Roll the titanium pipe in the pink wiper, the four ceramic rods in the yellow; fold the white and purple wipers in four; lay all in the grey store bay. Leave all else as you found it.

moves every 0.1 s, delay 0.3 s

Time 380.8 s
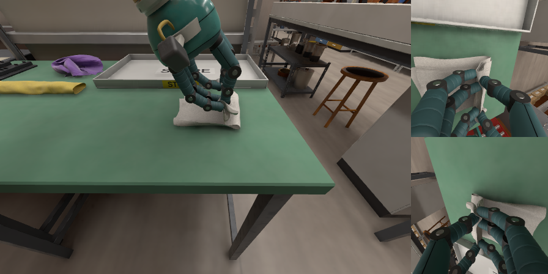C543 R506530309547587514412548502000t500491646i512504646m488503648e535434282 L506531330548588497588452497000t500509645i512487646m488497646e421468287 E500543

R488508501500499496500 L489507503501500496500
R492506500 L493505503
L497502502500499499500
hold
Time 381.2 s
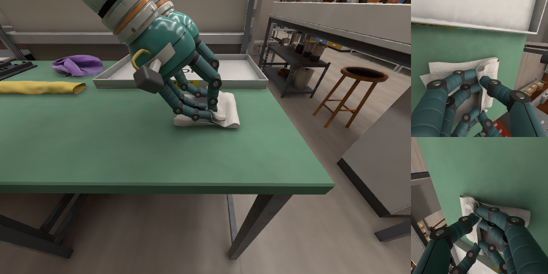C543 R500535310555582514417555502000t500491646i512504646m488503648e524442280 L500536331555583496583445497000t500509645i512487646m488497646e414474284 E500543

hold
hold
R499501500 L499500501500500501500
R498501500500501502500 L497500501500500502500
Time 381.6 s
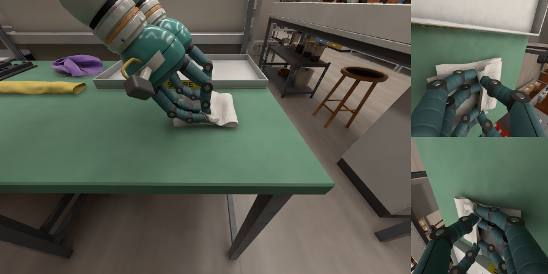C543 R498536310556581514418557502000t500491646i512504646m488503648e522445279 L498537331557582497582443497000t500509645i512487646m488497646e412476283 E500543

R496500499500501503500 L496500501500500503500
R495500499500500504500 L496499501500500504500
R495500500500500504500 L495499501500500504500
R495500500500500504500 L494499501500500504500
R496500499500500503500 L495500501500500503500
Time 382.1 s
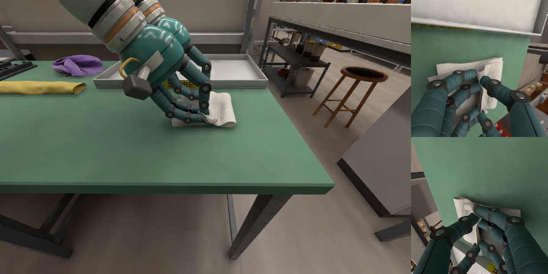C543 R497536310555583514417555502000t500491646i512504646m488503648e522445279 L496537331555583497583445497000t500509645i512487646m488497646e412475283 E500543

R497500499500500502500 L497500501500500502500
hold
L500500501500500501500
hold
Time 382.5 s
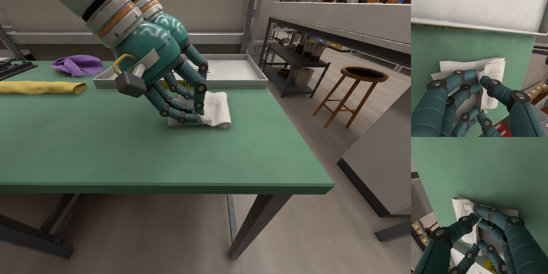C543 R495536310550585514414551502000t500491646i512504646m488503648e523444280 L494537331551586497586449497000t500509645i512487646m488497646e412473283 E500543

hold
R500501500500500503500t500514493i500493496m500489494 L499500501500500502500t500488494i500510496m500507496
R499502500500500505500t500501497i500505499m500502498 L498500501500500505500t500500498i500501499m500495499
R500501500500500509500t500487499i500518500m500517499 L499500501500500509500t500513500i500490500m500482501
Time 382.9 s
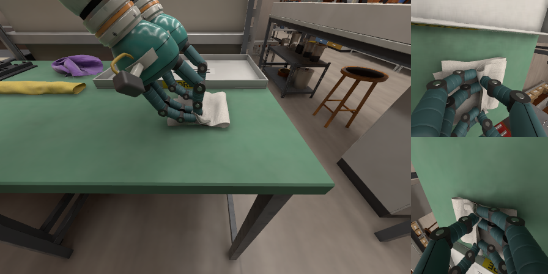C543 R494536310550586514413550502000t500491646i512504646m488503648e523444280 L494537331550587497587450497000t500509645i512487646m488497646e412472283 E500543

R500500500500500512500t500482500i500521501m500522499 L499500500500500512500t500518501i500487500m500478501
R499498501500501514500t500482501i500519501m500521500 L500499500500500514500t500517501m500481501
R498499501499501514500t500491501i500510501m500512501e524487505 L499499500500500515500t500509500m500490500
R498500501499500515500t500497500m500504500 L498500500500500515500t500503500
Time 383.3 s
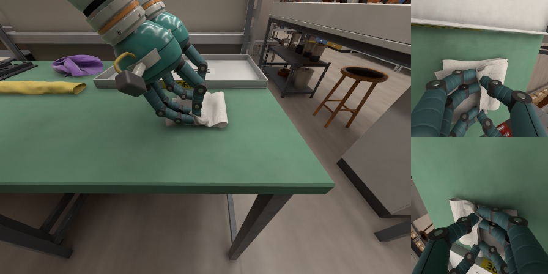C543 R494537310543589514410544502001t500489644i512509645m488507646e526442281 L493537331543590497590456497006t500511644i512486646m488492646e414470284 E500543

R499501500500500516500i500501500 L498501499500500516500m500499500
R499501500500500516500 L499501499500500516500
R499500500500500516500 L500501500500500516500
R498500500500500516500 L499501500500500515500
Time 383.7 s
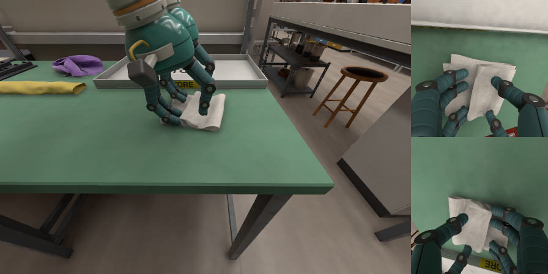C543 R492537310524596513403523502036t500473646i512526647m488526647e537437284 L491537331523597497597476498036t500527645i512474647m488474647e422464287 E500543

R497500500500500514500 L497500500500500514500
R495500500499500511500 L494499500500500511500
R492500500499500508500 L492500500500501508500
R491501500500500504500e498500500 L491500500
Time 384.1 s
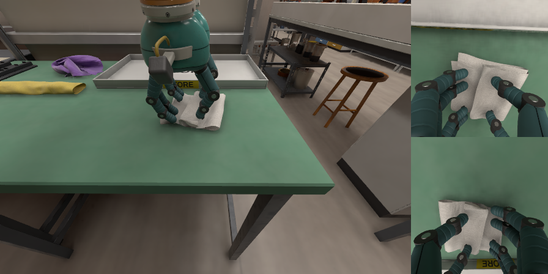C543 R491537310500599514400499502036t500473645i512526646m488526646e550436286 L490537331500600497600500498037t500527645i512474647m488474647e434461290 E500543

R491501500 L491500500500500501500
R490500500 L490500500
R490500500 L490501499
R490500500 L490501500
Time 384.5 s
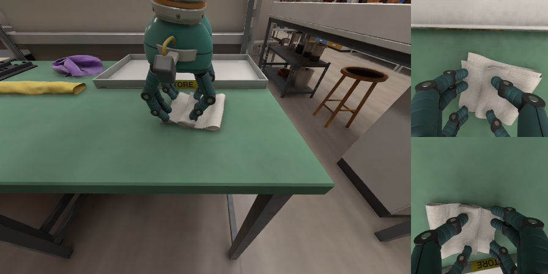C543 R488537310488598513401487502036t500473645i512526646m488526646e554437287 L487537331488599497599512497037t500527645i512474647m488474647e438459290 E500543

R490500499 L490500500
R490500500 L490499500
R491499500 L491499500
R492497500500500499500 L492498500
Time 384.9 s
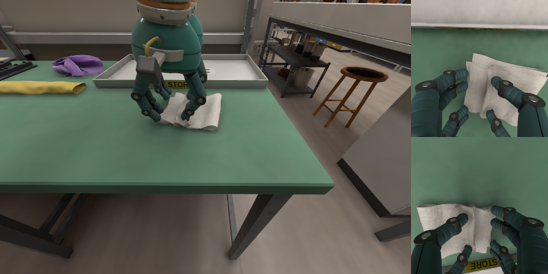C543 R484537310488598513401487502036t500473645i512526646m488526646e551437287 L483537331488599497599512497037t500527645i512474647m488474647e434459290 E500543

R493495500500500498500 L493495500500500498500
R494491500500500497500 L494491500500500497500
R496488500500500496500 L496487500500500496500
R499485500500500495500 L500484500500500495500
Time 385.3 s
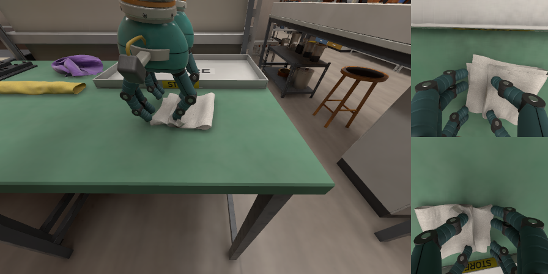C543 R480537310488598513401488502036t500473645i512526646m488526646e547438287 L479537331488599497599512497037t500527645i512474647m488474647e430458289 E500543

R501483500500500495500 L501483501499500495500e493490498
R503485501500500496500 L502486500499500496500
R504489501500500496500 L503489500500500496500
R503494500 L503494500
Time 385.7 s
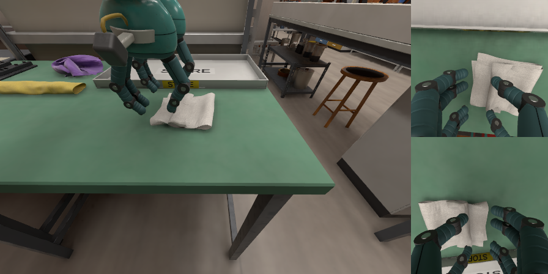C543 R478532310494599513400494502036t500473645i512526646m488526646e544436285 L477531331494600497600506497037t500527645i512474647m488474647e425455288 E500543

hold
hold
hold
R503500499500500501500 L503500500
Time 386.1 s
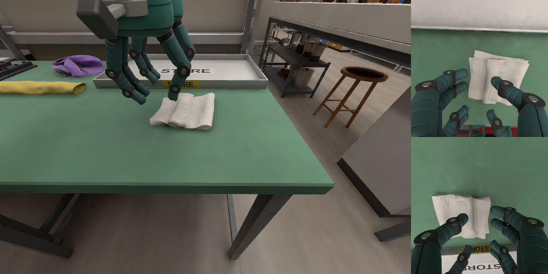C543 R480527310499599513400499502036t500473645i512526646m488526646e543433284 L478527331499600496600501497037t500527645i512474647m488474647e423453288 E500543

R507500499500500502500e507494499 L508500499500500502500
R511501499501500503500 L513501499500500504500
R513502498501500505500 L515502498500500505500
R514504497500500506500 L516504498500500505500
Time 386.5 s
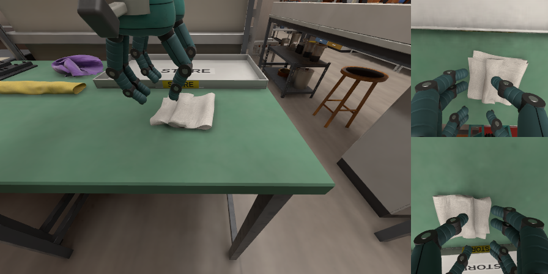C543 R481527310498599513400498502036t500473645i512526646m488526646e544433284 L479527331499600496600501497037t500527645i512474647m488474647e424453288 E500543

R514504497500500506500 L516504499500500506500
R514505498500500507500 L515505499500500507500
R513508498500500508500 L514507499500500507500
R510510499500500507500 L512509499500500507500
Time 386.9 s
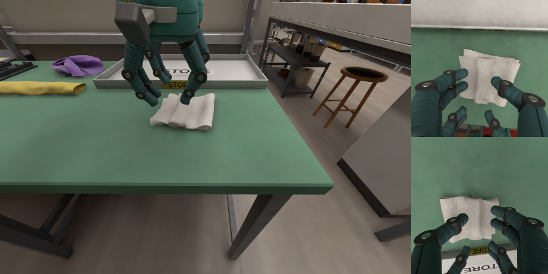C543 R486528309491599514400491502036t500473645i512526646m488526646e551431285 L486528330492600496600508497037t500527645i512474647m488474647e432453289 E500543

R507511500500500507500 L510512499500500507500
R505513500500500506500 L507514500501500507500
R503514500500500505500e506507502 L503515500501500505500
R499510500 L499511500500500503500
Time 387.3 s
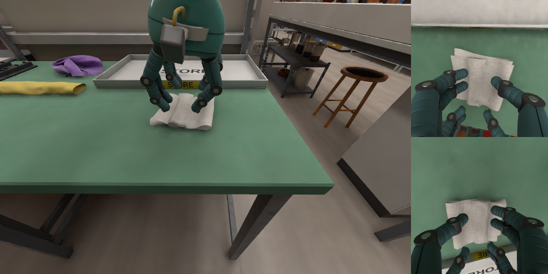C543 R490531308481597514402480502036t500473645i512526646m488526646e561432285 L491531330481598496598519497037t500527645i512474647m488474647e444455290 E500543

R497506500 L497507500
R498503500 L498503500
hold
R500500500 L500500500
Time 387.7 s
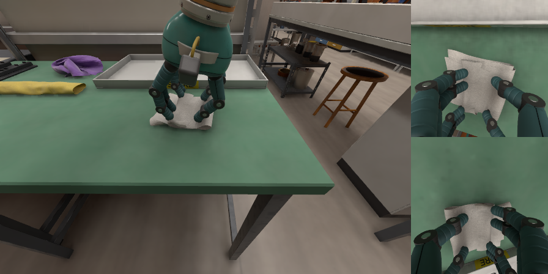C543 R491536308475596514403474502036t500473645i512526646m488526646e564435286 L492536330474597496597525497037t500527645i512474647m488474647e451459289 E500543

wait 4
L500499500
hold
hold
hold
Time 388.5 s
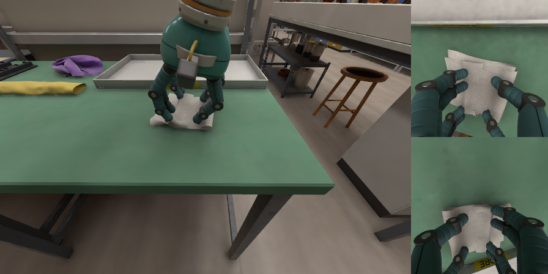C543 R491537308475596514403474502036t500473645i512526646m488526646e563435286 L492537330475597496597525497037t500527645i512474647m488474647e450459289 E500543

R498500500 L497500500
R495500500 L494500500
R492500500 L492500500
R490500500 L491500500
R489500500 L489500500
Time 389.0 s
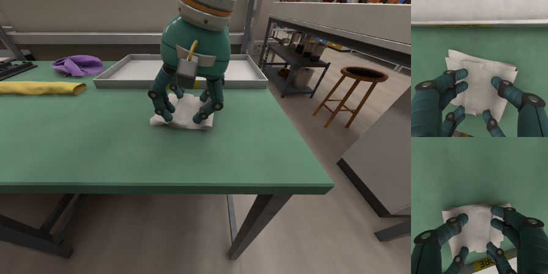C543 R490537308475596514403474502036t500473645i512526646m488526646e562436287 L491537330475597496597525497037t500527645i512474647m488474647e449459290 E500543

R489500500 L489500500
R490500500 L490501500
R490500500 L489500500
R490500500 L489500500
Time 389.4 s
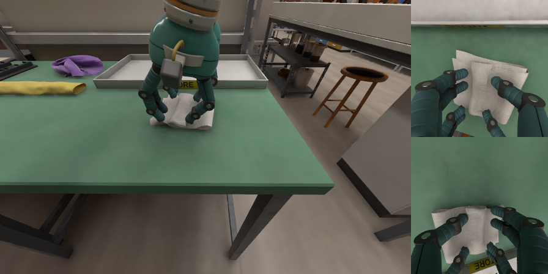C543 R486537308475596514403474502036t500473645i512526646m488526646e560437287 L487537330475597496597525497037t500527645i512474647m488474647e446458290 E500543

R489500500 L489500501
R489500500 L490500500
R490499500 L490499500
R490497500 L490498500
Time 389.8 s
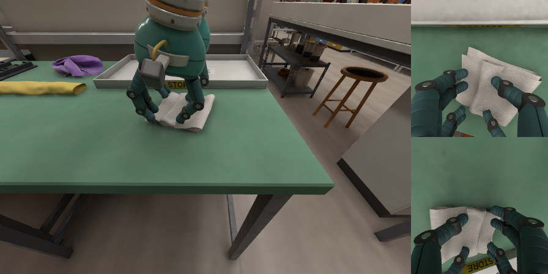C543 R482537308475596514403474502036t500473645i512526646m488526646e556438287 L482537330475597497597525497037t500527645i512474647m488474647e441457290 E500543

R490497500e491498499 L490497500
R491497500e491497499 L489496500
R491496500 L490496500
R490495500 L490496500
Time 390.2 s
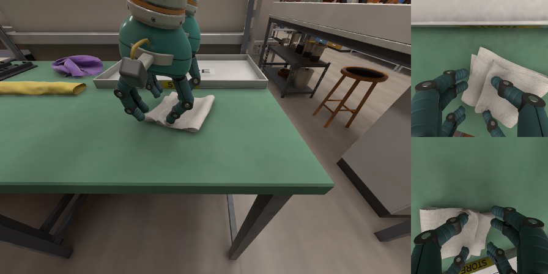C543 R477536308475596514403474502036t500473645i512526646m488526646e553439287 L478536330475597496597525497037t500527645i512474647m488474647e437456290 E500543

R490495500 L491495500
R491496500500500499500 L491495500500500499500
R491495500500500497500 L491495500500500497500
R492494500500500496500 L491494500500500496500
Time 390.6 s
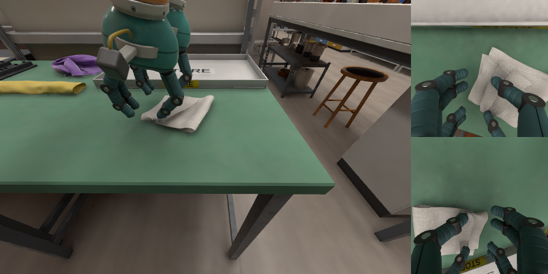C543 R473534308475596514403474502036t500473645i512526646m488526646e549438287 L474534330475597496597525497037t500527645i512474647m488474647e433455290 E500543

R494492500500501495500 L493492501500500495500
R496490500500500494500 L496490501500500494500
R498489500500500494500 L498489500500500494500
R499490500500500494500 L499490500500500494500
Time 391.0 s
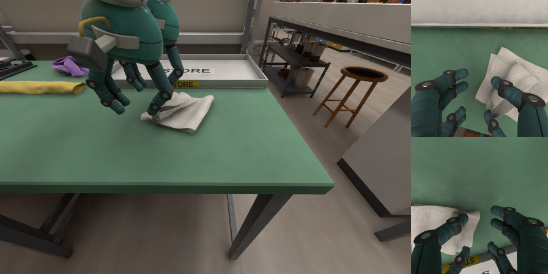C543 R469532308478597514402478502036t500473645i512526646m488526646e545438286 L470532330478598497598522497037t500527645i512474647m488474647e427453289 E500543

R499490500500500495500 L499490500500500494500
R499492500500500496500 L499492500500500496500
R499495499500500497500 L499495500500500497500
L500497500
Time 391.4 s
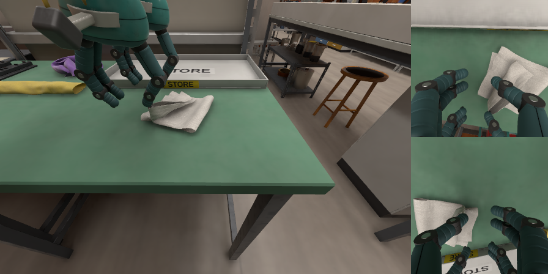C543 R469528308487598514401487503036t500473645i512526646m488526646e541436285 L469528330487599497599513497037t500527645i512474647m488474647e421451287 E500543

L500499500
hold
hold
hold
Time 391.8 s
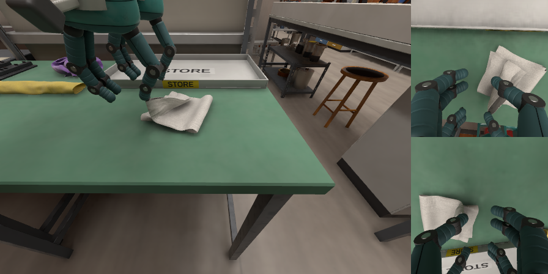C543 R468525308492599514400491503036t500473645i512526646m488526646e538435284 L468525330492600497600508497037t500527645i512474647m488474647e418450286 E500543

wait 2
R506500501499502500500t500502500i500498500m500499500 L493499502501499499500
R513500502498503500500t500510497i500492498m500493498e509496501 L484497504502497498500
R519501503497504499500t500503500i500497500m500498500 L476495505504496497500
R522501504496506499500t500511497i500491498m500491498 L470493505505495497500
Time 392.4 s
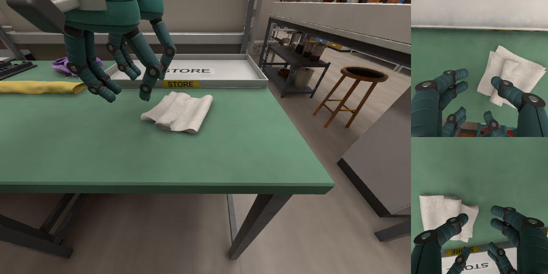C543 R468525308492599514400491503036t500473645i512526646m488526646e539435284 L468525330492600497600508497037t500527645i512474647m488474647e417450286 E500543

R524502505496507499500t500500501i500499501m500500501 L467493504506495497500
R524503505496506499500t500497501i500502501m500501501 L467493502506494496500e469491482
R524504505496506499500 L467493499505493497500
R524504506496506500500t500496501 L468492497504491498500
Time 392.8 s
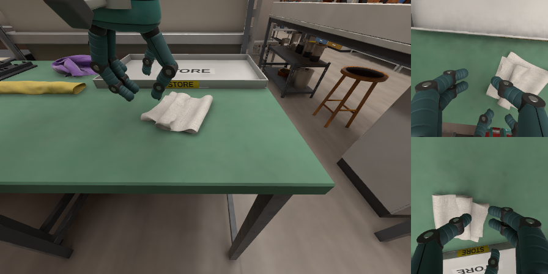C543 R476526309493599511401492510025t500479644i512521646m488521646e544434285 L459523332496600502600504503037t500527645i512474647m488474647e409448282 E500543

R523507507496506500500 L469493493504490498500
R522508507497505499500m500501500e514503502 L470492490504489498500
R521510507497504499500e511504502 L471493487504489499500
R519511507497504500500 L473493485503490499500
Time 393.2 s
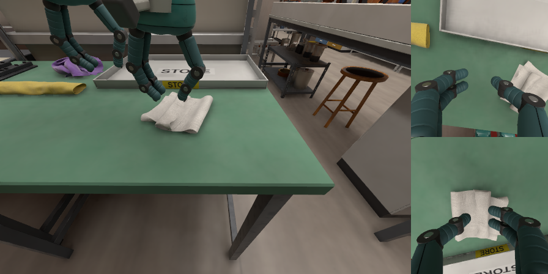C543 R486527311495600505402494519028t500477645i512522647m488522646e553435286 L445520332499600510599499514037t500527645i512474647m488474647e396445274 E500543

R515511506498503500500 L479494486502492499500
R510507504499502500500 L486496490501495500500
R505504502 L493499495501497500500
L498500498500499500500
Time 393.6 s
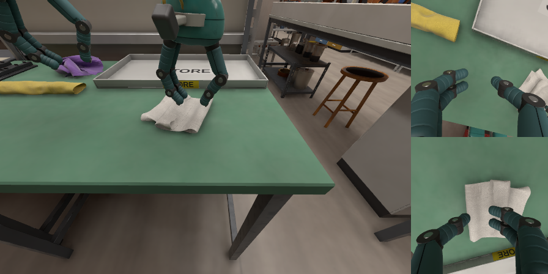C543 R496531314495600501404495526029t500476645i512523647m488523646e559438287 L432517326500599516595495530037t500527645i512474647m488474647e385442264 E500543

L500500500
hold
hold
hold
